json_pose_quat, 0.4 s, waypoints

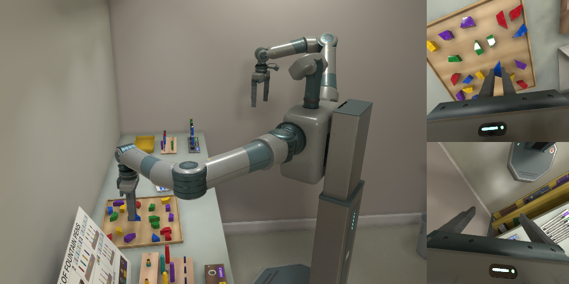R 469 -357 304, 0 0 -100, 0 100 0, 128. L 511 595 68, 0 0 -100, -55 83 0, 19. Base. Camera -452 1459 886, 52 -77 -38, -83 -56 0
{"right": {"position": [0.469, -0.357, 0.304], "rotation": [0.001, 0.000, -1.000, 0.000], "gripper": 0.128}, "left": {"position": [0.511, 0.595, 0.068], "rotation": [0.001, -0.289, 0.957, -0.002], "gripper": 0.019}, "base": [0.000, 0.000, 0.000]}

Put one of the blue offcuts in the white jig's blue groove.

{"right": {"position": [0.469, -0.358, 0.304], "rotation": [0.001, 0.000, -1.000, -0.001]}, "left": {"position": [0.558, 0.497, 0.076], "rotation": [0.000, -0.539, 0.842, 0.000], "gripper": 0.000}}
